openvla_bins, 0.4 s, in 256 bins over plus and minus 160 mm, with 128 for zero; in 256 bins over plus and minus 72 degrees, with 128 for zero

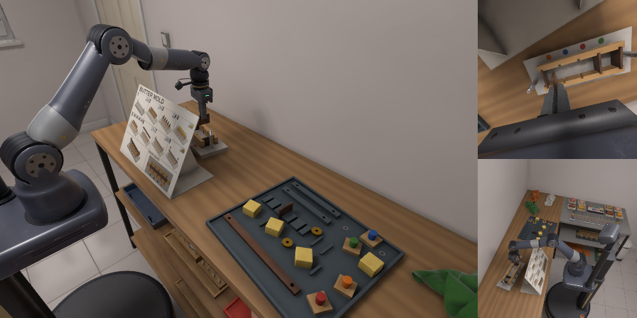R -151 -182 1148, 0 83 56, -52 -48 71, 5. Base. Camera 649, 0 -82 -57

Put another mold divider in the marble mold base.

122 148 152 128 128 128 0 128 128 128
